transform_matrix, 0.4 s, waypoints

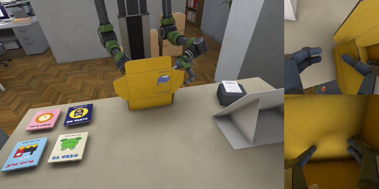R 489 -30 19, 0 -1 -100, 4 -100 1, 80, tips 0 -49 145, 12 47 146, -12 48 146. L 559 191 117, 59 -32 -74, -18 -95 27, 45, tips 0 32 129, 12 -30 130, -12 -31 130. Base. Camera 1246 -61 595, -80 4 -61, 11 99 -8
right matrix: 0.999 0.038 0.005 0.489 0.038 -0.999 -0.010 -0.030 0.005 0.010 -1.000 0.019; gripper: 0.080; thumb: 0.000 -0.049 0.145; index: 0.012 0.047 0.146; middle: -0.012 0.048 0.146
left matrix: 0.790 -0.178 0.587 0.559 0.023 -0.948 -0.319 0.191 0.612 0.265 -0.745 0.117; gripper: 0.045; thumb: 0.000 0.032 0.129; index: 0.012 -0.030 0.130; middle: -0.012 -0.031 0.130
base: 0.000 0.000 0.000

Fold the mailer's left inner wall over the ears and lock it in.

right matrix: 0.999 0.035 0.003 0.488 0.035 -0.999 -0.030 -0.031 0.002 0.030 -1.000 0.008; gripper: 0.085; thumb: 0.000 -0.054 0.146; index: 0.012 0.049 0.147; middle: -0.012 0.046 0.147
left matrix: 0.790 -0.134 0.598 0.560 0.023 -0.969 -0.248 0.136 0.612 0.209 -0.762 0.104; gripper: 0.046; thumb: 0.000 0.033 0.130; index: 0.012 -0.031 0.130
